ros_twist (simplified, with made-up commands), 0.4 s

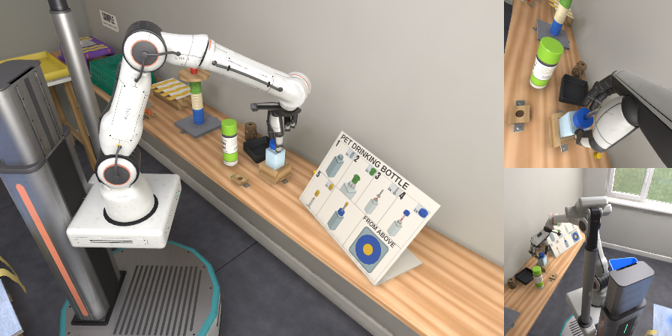R 534 245 154, 2 0 -100, -12 99 0, 55, tips 21 28 176, 34 104 177, 9 105 178, -14 57 94, -30 56 84. Base. Camera 467 -821 838, -2 80 -60, 100 2 0

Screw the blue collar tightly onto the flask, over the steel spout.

twist: {linear: {x: 0.000, y: -0.001, z: 0.001}, angular: {x: -0.01, y: 0.00, z: 1.59}}
gripper: {position: 0.044}
thumb: {thumb_x: 0.001, thumb_y: 0.013, thumb_z: 0.000}
index: {index_x: 0.000, index_y: -0.013, index_z: 0.000}
middle: {middle_x: 0.000, middle_y: -0.022, middle_z: 0.000}
ring: {ring_x: 0.000, ring_y: 0.000, ring_z: 0.000}
little: {little_x: 0.000, little_y: 0.000, little_z: 0.000}
cmd_vel: {linear: {x: 0.000, y: 0.000}, angular: {z: 0.000}}
